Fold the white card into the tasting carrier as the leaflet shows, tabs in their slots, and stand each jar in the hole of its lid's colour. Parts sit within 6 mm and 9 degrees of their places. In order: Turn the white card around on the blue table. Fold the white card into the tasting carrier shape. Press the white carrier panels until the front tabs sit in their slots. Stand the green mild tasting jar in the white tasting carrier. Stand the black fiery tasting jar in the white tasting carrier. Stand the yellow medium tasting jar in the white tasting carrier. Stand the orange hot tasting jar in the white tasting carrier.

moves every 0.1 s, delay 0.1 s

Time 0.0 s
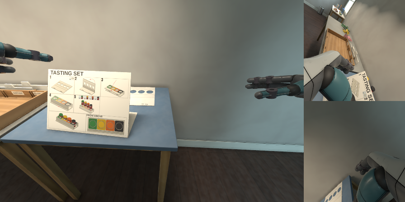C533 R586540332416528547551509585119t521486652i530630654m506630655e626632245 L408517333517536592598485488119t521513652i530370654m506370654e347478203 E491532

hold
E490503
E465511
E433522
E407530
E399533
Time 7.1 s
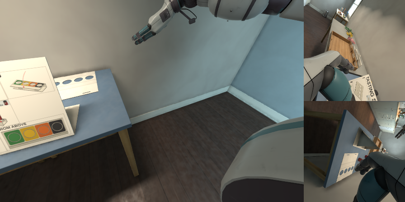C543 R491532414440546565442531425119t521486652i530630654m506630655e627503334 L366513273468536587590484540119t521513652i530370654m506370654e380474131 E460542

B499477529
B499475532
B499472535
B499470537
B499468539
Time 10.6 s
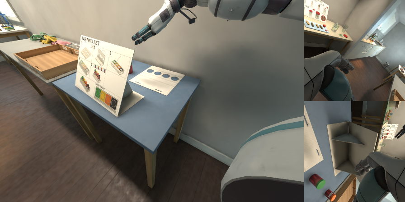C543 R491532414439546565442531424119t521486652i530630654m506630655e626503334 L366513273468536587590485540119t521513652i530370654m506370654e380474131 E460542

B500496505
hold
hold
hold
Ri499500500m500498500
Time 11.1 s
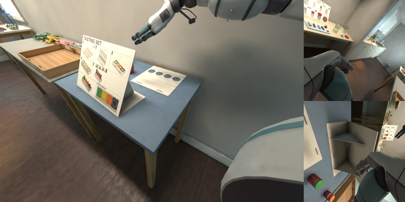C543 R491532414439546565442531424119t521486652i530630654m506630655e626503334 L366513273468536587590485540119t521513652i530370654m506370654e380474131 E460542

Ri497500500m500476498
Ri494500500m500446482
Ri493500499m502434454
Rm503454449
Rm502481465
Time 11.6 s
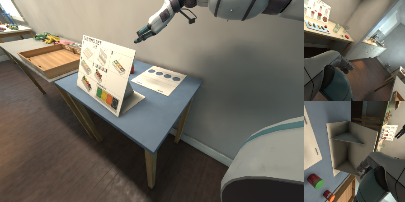C543 R491532414439546565442531424086t521486652i522626654m508559611e626503334 L366513273468537587590485540119t521513652i530370654m506370654e380474131 E460542

hold
Rm500498492
Rm500500494
Li499500500m500502500
Li497500500m500524498
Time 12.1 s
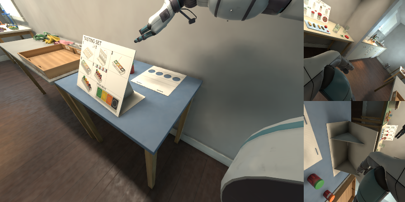C543 R491532414439546565442531424083t521486652i522626654m508554593e626503334 L366513273468537587590485540119t521514652i530370654m506370654e380474131 E460542

Li494500500m500554482
Li493500499m502565454
Lm503546449
Lm502519465
hold
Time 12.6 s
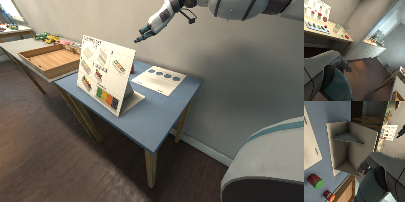C543 R491532414439546565442531424083t521486652i522626654m508555593e626503334 L366513273468537587590485540084t521514652i522374654m508445601e380474131 E460542

Lm500502492
Ri500499500 Li500501500m500500494
R500501501499501500500t500503501i500496501 L500499499500501500500t500497501i500504501
R501503502498503500500t500507501i500494500 L499497498501503499500t500496501i499505500
R502506503496505501500t500510501i499494499 L497495496502507498500t500496501i499501499
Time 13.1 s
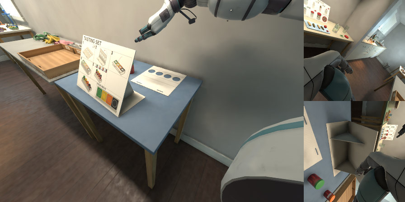C543 R491533415441547566441530425077t522490653i522619656m508555593e626502334 L366513273469536588591484538077t522511653i522383656m508445593e379476129 E460542

R502509504494508501500t500510501i500493499 L495492494503510497500t500496501
R502513505491511501500t500510500i500492499 L494489492503513497500t500494500i500496498
R503514507489513501500t500510500i500491500 L493487491504516496500i500495498
R504516508489514501500t500511500i500490496 L493486490505518496500t500496500i500495498
R504517509489514501500t500509499i501490490 L493486490505519496500t500495500i500490498
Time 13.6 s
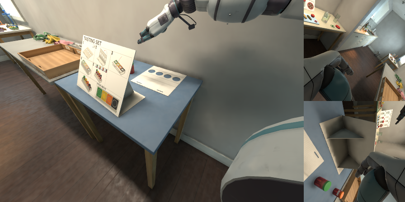C543 R493540418453557568426517435052t522506653i522604654m508555593e626500334 L364507269494532594596476514068t522504653i522386657m508445593e376505112 E460542

R504517509489514501500t500510493i502491485 L493486491505518496500t500495500
R504517509489514501500t501510486i502492485 L494487492505518495500t500495500
R505516509489515501500t502510483i502491491 L498488494506518495500t500496500
R505516509488515501500t502507487i502491497 L502489495507518496500t500495500
R504516510489514502500t501507493i501494499 L508491497507517496500
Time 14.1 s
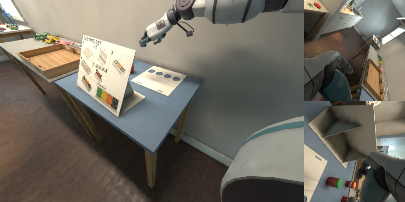C543 R496549423470570565411504455028t524523636i525588636m508555593e622492333 L364500265528522593593469480064t522496653i522378655m508445593e373536109 E460542

R504517510489514502500t500508498i500495500 L514494500507517495500t500496500
R505517510489514501500t500505500i500499499 L520496504508517495500t500496500
R505516510489514501500t500501500i501495498m500500498 L523498505509516495500t500496500
R504517510489514501500i500499500m501500500 L524498504509516495500t500496500
R504517510489514501500t500503499m500500501e484488504 L525498505508517495500
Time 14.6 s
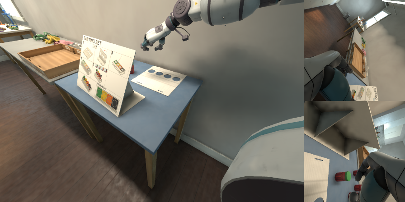C543 R499559428484582555402494479019t524529634i526582634m508555592e614484334 L376496266556506583580467449058t522490653i522378655m508445593e372547110 E460542

R504516510489514501500t500503499i500499500m500500501 L525498506508517495500t500497500
R505517510489514501500t501510497i502491497m500500497 L525499506508516495500t499497500
R505517511489515502500t500501500i500501500m500499500 L525499506509516495500t499497500
R505516511489515502500t499500501i499503501m500500501 L525499505509517495500t500497500
R505516510489514501500 L524499506508517495500e494498507
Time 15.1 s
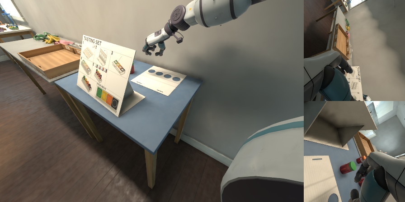C543 R502568433494592539401490508013t524534633i526581634m509554592e605478337 L390494268577489562558472423054t521486653i522378655m508445593e371548113 E460542

R505516510490513501500 L523499505508515495500t500498500e492510514
R504516510490513501500 L524498506507514495500t500498500e487531528
R505517511489514501500t501500500 L527500508506515495500e484543540
R505517511489514501500 L530501511503514497500t500498500e484533541
R505517511489514502500 L533503514498511499500
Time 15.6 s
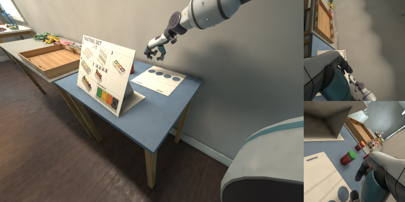C543 R505577437500598520406493534014t524534633i526582635m509554593e595476341 L405493271589477538533477408052t522484653i522378655m508445593e365560127 E460542

R506518510490514502500 L536503515494507501500
R507520510490513501500 L535504516492503502500t500499500
R505521509491512501500 L529505514491501503500t500499500
R503521507493509501500 L520505510493500503500t500499500
R502520505495506501500 L511504506495499502500t500499500
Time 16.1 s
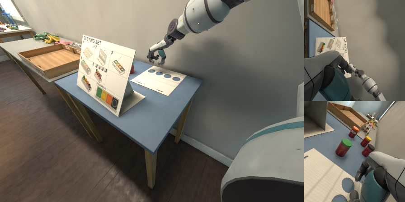C543 R508588441500600502417499555014t525534633i526582635m509554593e585478345 L421495278593484534527467410050t522482653i522378655m508445593e359557139 E460542

R502515503498503500500 Lt500499500
R501510501 L501500500
R500504499500501500500 Lt500499500
hold
R500500500 Lt500504500
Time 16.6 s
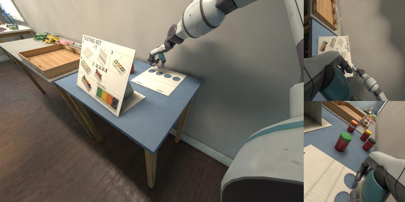C543 R508593442500600500419500558014t525534633i526582635m509554593e584480347 L422496279593485535528465411049t522481653i522378655m508445593e359556140 E460542

Lt500496499i500506501m500500499
Lt500502500i500499500m500501500
Lt500498500i500500499
Lt500499500i500497498m500500501
Li500499498
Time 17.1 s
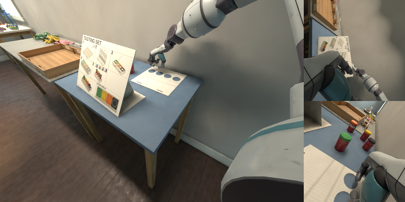C543 R508593442500600500419500558014t525534633i526582635m509554593e584480347 L422496279593485535528465411045t522481653i522384657m508446593e358556140 E460542

hold
Lt500498500
Li500501499
Li500506500
Lt500499500i500507500
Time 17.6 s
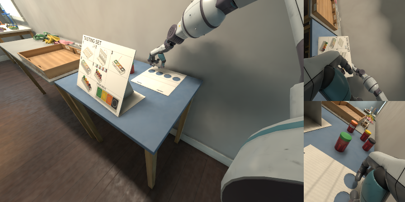C543 R508593442500600500419500558014t525534633i526582635m509554593e584480347 L422496279593485535528465411043t522479653i522385654m508446593e358556139 E460542

Li500507500
Li500506500
Lt500499500i500507500
Li500506500
Lt500498500i500506500
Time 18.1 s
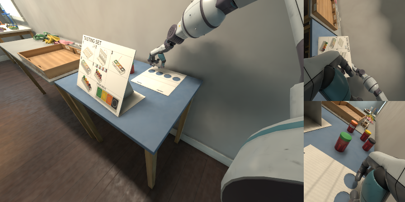C543 R508593442500600500419500558014t525534633i526582635m509554593e584480347 L422496279593485535528465411037t522478653i522396654m508446593e358556139 E460542

Li500506500
Lt499498500i499505500
Lt499498500i499505500
Lt500498500i500505500
Lt500498500i500505500
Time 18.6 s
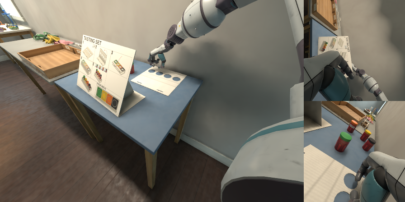C543 R508593442500600500419500558014t525534633i526582635m509554593e584480347 L422496279593485535528465411030t521475653i521404654m508446593e358556139 E460542

Lt500497500i500505500
Lt500497500i500504500
Lt500497500i500504500
Lt500497500i500504500
Lt500497500i500504500
Lt500497500i500504500
Lt500497500i500504500
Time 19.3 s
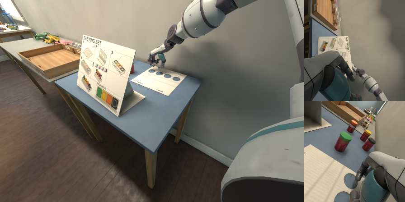C543 R508593442500600500419500558014t525534633i526582635m509554593e584480347 L422496279593485535528465411020t521469653i522413655m508446593e358556139 E460542

Lt500496500i500504500
Lt500496500i500504500
Lt500496500i500504500
Lt500497500i501504500
Lt500497500i501504500
Lt500496500i501504500
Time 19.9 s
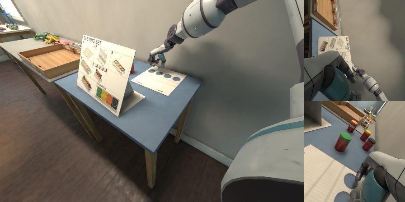C543 R508593442500600500419500558014t525534633i526582635m509554593e584480347 L422496279593485535528465411011t522463653i523419655m508446593e358556139 E460542

Lt500496500i500504500
Lt500496500i500504500
Lt500496500i500504500
Lt499496500i500504500
Lt500496500i501504500
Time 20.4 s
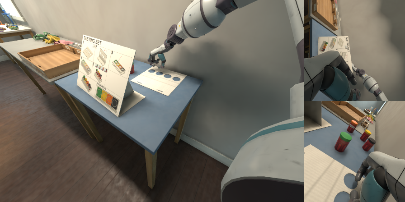C543 R508593442500600500419500558014t525534633i526582635m509554593e584480347 L422496279593485535528465411001t521457653i524425655m508446593e358556139 E460542

Lt500497500i501504500
Lt501489496i502512496m500500498
R500501500 L502500501t500499500i500501500m500500499
R499504500 L507501504498500501500t500499500i499500500
R499508501500499500500 L515503508495501502500m500500497e494492512
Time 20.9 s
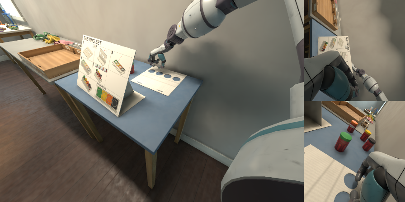C543 R508593442500600500419500558014t525534633i526582635m509554593e584481348 L423496280593486535528465411000t522452652i525431654m508446592e358555141 E460542

R498513501 L525505514491501503500t500502501i500498501m500500501
R499517501 L533507518488500504500
R499516501 L538507520487500505500i500499501
R499512501501499501500 L538507520487500505500
R499509500 L537506519487500505500
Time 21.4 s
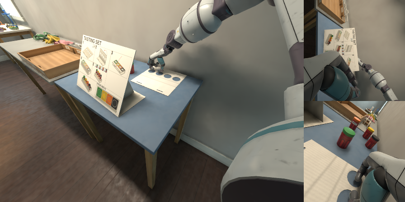C543 R507600442500600500418500557014t525534633i526582635m509554593e583485350 L440500288594500535530450419000t521454653i524429655m508446593e352548160 E460542

R500507500 L532506517488500505500e493478546
R500506500 L524504513491500504500
R500505500 L514502507495500502500
R500504499 L506501502498500501500
R500502499
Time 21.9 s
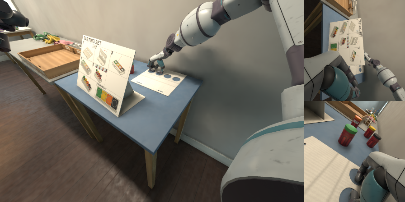C543 R507604442500600501418499557014t524534633i526582635m509554593e584487351 L451502294594509534532441426000t521454653i525430655m508446593e350541176 E460542

Ri500501501
R500502500
Rt499500500 L500500501
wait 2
Rt500501500i500500501 L506501504498500501500
Rt500504500i500496501 L514503508495500502500
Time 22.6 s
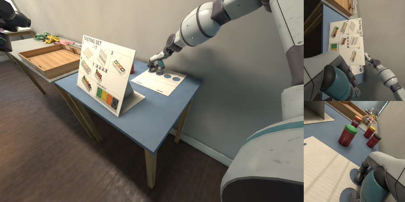C542 R507604442499600501418499557014t524534633i526582635m509554593e584488351 L452503295594510534533440427000t521454653i525430655m508446593e350541178 E460542

Rt500505500 L526505515491500503500
Ri500495500 L535506520488500504500e503473552
Ri500495500 L541507523486501505500e508466561
Rt500501500i500495500 L544508524485501506500e513464565
Rt500501500i500496501e501502501 L545508524485500506500e518464566
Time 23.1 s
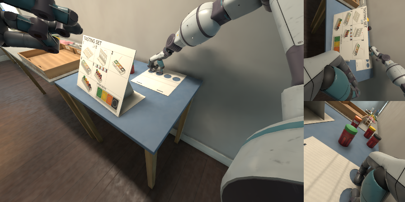C543 R507604442499600501418499557005t524539633i527575635m509554593e584487351 L470507304593524529537428441000t521454653i525430655m508446593e353528205 E460542

Rt500503500i500496501 L544508525485500506500e522464563
Rt500504500i500496501 L544508525485500506500
Rt500504500i500495500 L544508525485500506500
Rt500500499i500499500 L544508525485500506500
R502502499t501507496i501493496m500500498 L544508525485501505500e538471553
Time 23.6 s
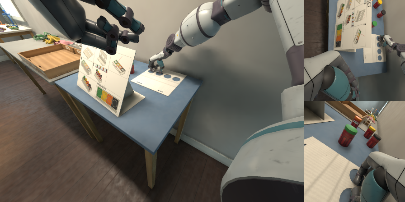C543 R507603442499600501418499557001t524541634i527571636m509554593e584488351 L494512316590540519545419462000t521454653i525430655m508446593e369511238 E460542

R504501496500499499500t502514492i503487492m500499496 L544509525486501505500
R506500491500497499500t503520490i504482489 L542510525487500506500
R509500486500495500500m500500496 L535515524492500508500
R513500482500494500500i503483490m500500496 L526520523498500509500
R515500479499494500500t503516492i503486492m500500496 L515527522505500509500
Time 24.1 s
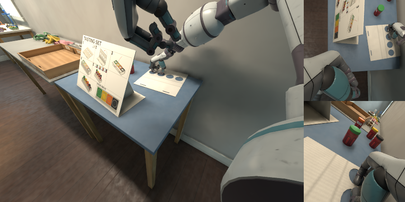C543 R511603437500600501414499552001t523542633i527571635m509554587e590487348 L513520329584554509554420476000t521454653i525430655m508446593e389500260 E460542

R515500478499494500500t503514494i503487494m500500496e529504490 L507533522511500510500
R514501478500493500500t503516492i502486492m500500496e528505490 L502536522514500511500e508495505
R515501479500493500500t503517491i502484491m500500496 L502536522515500512500
R515501479499493500500t503519490i503482489m500500496 L502536522515501512500
R515501479499493500500t504520489m500501497 L502537522515501512500
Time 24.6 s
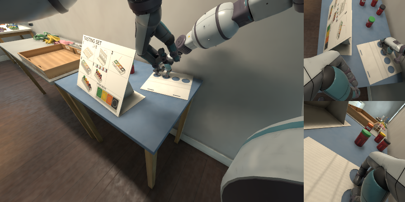C543 R519603425500600501409499541000t523542634i527571636m509554581e603488343 L516538341572566522568439459000t521454653i525430655m508446593e395498265 E460542

R515502479499493500500 L502538522515500512500
R515502479499493499500m500502499 L502538521515500512500
R515502479499493499500 L503537521515501511500
R513502481499494500500 L502537522515501511500e517503514
R511502486499495500500 L502538522515500512500e519508517
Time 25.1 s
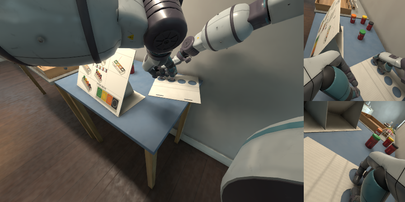C543 R526603414499600501405499530001t524542634i529571636m509556578e614489337 L517559354558572538577467445000t521454653i525430655m508446593e403500272 E460542

R508502491 L503539522515500512500e513532521
R504502496500498499500 L503540521515501511500e509559523
L502540520514501510500e505572520
L501541516511500508500e503575514
L502541510508500505500e503572508
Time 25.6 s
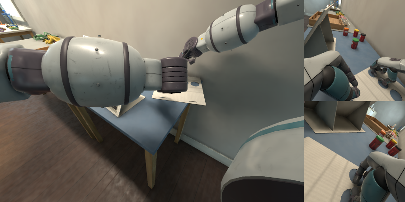C543 R528603412500600501404500527001t524542634i529570636m509556578e617489335 L518579365545571554580496440000t521454653i525430655m508446593e409527282 E460542

L501532505505500502500e502559502
L500522502e500547498
L499511500e499528497
L499505500
L500501500
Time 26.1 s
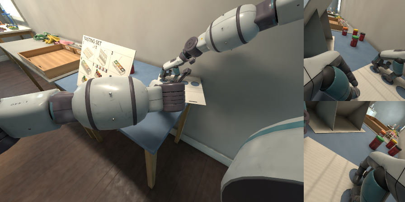C543 R528603412500600501404500527001t524542634i529570636m509556578e617489335 L518589367543570557580500440000t521454653i525430655m508446593e409547282 E460542

hold
R499502500
R497502498500499500500 L500500501500499500500
R493502496500497500500
R487501492500495500500 L501500501500498500500
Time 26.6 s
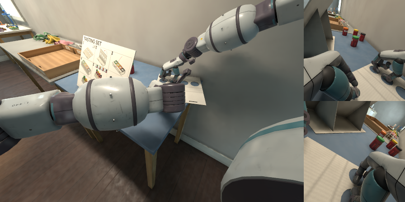C543 R527603411500600501403499526001t524542634i529570636m509556578e616489336 L518589367543570558580500440000t521454653i525430655m508446593e409547282 E460542

R482501489500493500500 L501500501500498500500
R479501488500490500500e495508507 L502500502500497500500
R478501489500487500500e495512509 L502500502500497500500
R479501490500485500500e492512511 L503501502500497500500
R479501490500484500500e491512512 L502500502500497500500
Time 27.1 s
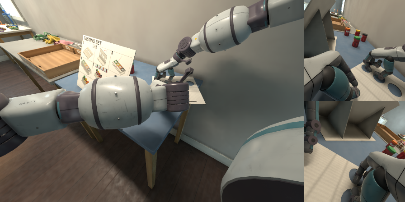C543 R516603405500600501400500506001t524542634i529570636m509556578e613492339 L519589368540569560583500444000t521454653i525430655m508446593e412547284 E460542

R481501491499483500500 L501501502500497500500
R484501492499483500500 L501500502500497500500
R486501493500482500500 L502501502500497500500
R488501493500482500500 L503500502500497500500
R491501495500483500500 L502500502500497500500
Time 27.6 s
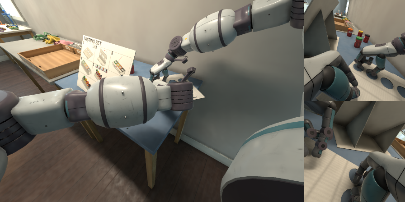C543 R508603401500600501403500474001t524542634i529570636m509556578e607497345 L520589369537569562586500449000t521454653i525430655m508446593e416548285 E460542

R493501495500483500500 L501500502
R495501497500482500500 L501501501500498501500
R496501499499482500500t504520489
R497501502499482500500 L501500501
R497501504500482499500
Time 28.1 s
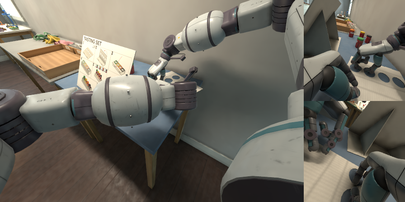C543 R506603399499600500417499445001t524542634i529570636m509556578e600500350 L520590369535570563587500452000t521454653i525430655m508446593e418548286 E460542

R498501506500483499500 L500500500
R499501507500485499500
R500501506500488500500
R500501504500492500500
hold
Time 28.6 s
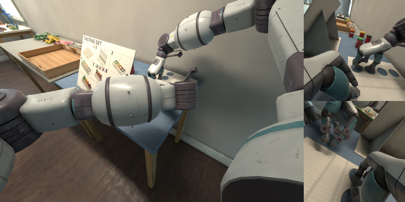C543 R506603402499600500433499426001t524542634i529570636m509556578e591501354 L520590369535570563587500451000t521454653i525430655m508446593e418548286 E460542

hold
hold
L501503502500499500500
L503506504500498500500
L505510505500497500500
L505512506500497500500
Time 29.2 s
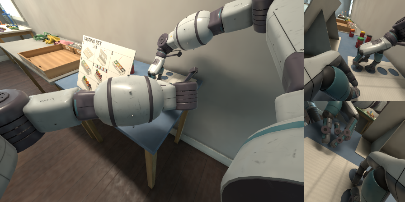C543 R506603402499600500433499426001t524542634i529570636m509556578e591501354 L521591370534570563588500453000t521454653i525430655m508446593e420550288 E460542

L504512505500498500500
L503512503500499500500
L501511501500499500500e503512500
L500511500e501519498
L500512500e501521497
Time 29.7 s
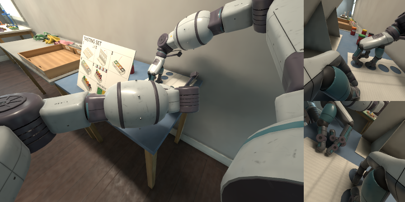C543 R506603402499600500433499426001t524542634i529570636m509556578e591501354 L522596372532569565590500456000t524453653i525430655m508446593e423555288 E460542

R500501501500499500500 L499514502t496502500e502520497
R500500501501499501500 L500516502t495502500
R501499500502498503500t505520488 L500517503t494502500
R502497500505497506500 Lt492502500i498499500
R503495500507495509500 Lt491502500
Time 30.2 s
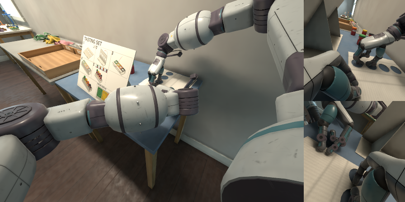C542 R506602403496600502435499424001t525542634i529570636m509556578e594502354 L522597372532568566590500456000t526453653i526431655m508446593e422559288 E460542

R504492499509495511500
R505490498510496513500e542515485 Lt490502500i498498500
R506489497511497514500 Lt489502500
R507489497511498515500 Lt488502500
R508489496511499515500 Li498498500
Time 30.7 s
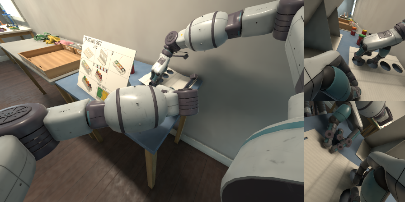C542 R506597402475595520439500421001t526542634i529571636m509556578e614509346 L522597372533568566589500455000t525453653i525430655m508446593e422559287 E460542

R509489495511499515500 Lt487503500
R509490495511499515500 Lt486503500i498498500
R510490494511499515500 Lt485503499
R511491493511499515500
R511492493511499515500 Lt489502499
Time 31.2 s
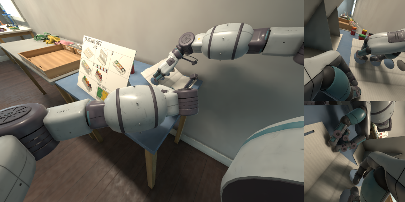C542 R509589400451578538439500421001t526542634i528570636m509556578e636533332 L522597372533568566589500455000t525453653i524430654m508446593e422559288 E460542

R511494493511499514500 Lt495496499i500503499m500500499
R511496493510499513500 Lt497490497i501509497m500501496
R509498494508499510500 Lt498483495i503515495
R506500496505499507500e507528484 Lt497482494i502515494m500500496
R503500498 Lt497487495i502511496m500500496
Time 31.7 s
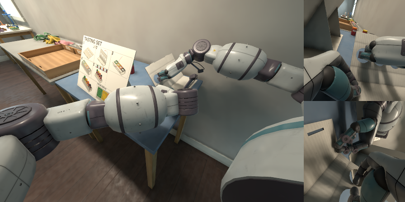C542 R512585398435557550439500421001t526542634i528570636m509556578e645559320 L522597372532568566590501456000t527449652i526434653m508446589e422559287 E460542

R502501499 Lt496489496i501510497m501500496
Lt496491496i501508497m501500496
Lt495492497i500507497m500500496
Rt502517491i501486491 Lt495494498i500505498m500500496
Rt502513496i500491499m500498505 Lm500500496
